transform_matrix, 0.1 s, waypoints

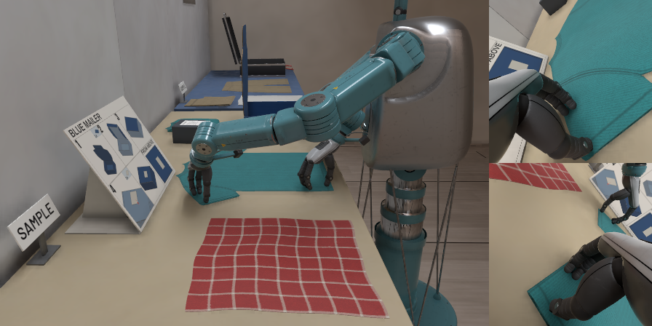R 263 228 16, 0 0 -100, 81 58 0, 43, tips 15 18 125, 21 76 125, 3 76 125. L 573 393 16, 0 0 -100, -71 70 0, 48, tips 15 -15 124, 21 -78 125, 4 -78 125. Base. Camera 103 1397 503, 30 -89 -34, -95 -31 -2
right matrix: -0.583 0.812 -0.004 0.263 0.812 0.583 0.000 0.228 0.002 -0.003 -1.000 0.016; gripper: 0.043; thumb: 0.015 0.018 0.125; index: 0.021 0.076 0.125; middle: 0.003 0.076 0.125
left matrix: -0.703 -0.711 0.003 0.573 -0.711 0.703 -0.002 0.393 0.000 -0.004 -1.000 0.016; gripper: 0.048; thumb: 0.015 -0.015 0.124; index: 0.021 -0.078 0.125; middle: 0.004 -0.078 0.125
base: 0.000 0.000 0.000

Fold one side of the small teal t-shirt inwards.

right matrix: -0.571 0.821 0.003 0.266 0.821 0.571 -0.001 0.229 -0.002 0.002 -1.000 0.012; gripper: 0.008; thumb: 0.017 0.045 0.118; index: 0.021 0.058 0.122; middle: 0.004 0.067 0.123
left matrix: -0.697 -0.717 -0.003 0.574 -0.717 0.697 0.000 0.390 0.002 0.002 -1.000 0.012; gripper: 0.005; thumb: 0.017 -0.046 0.117; index: 0.021 -0.057 0.121; middle: 0.004 -0.066 0.123
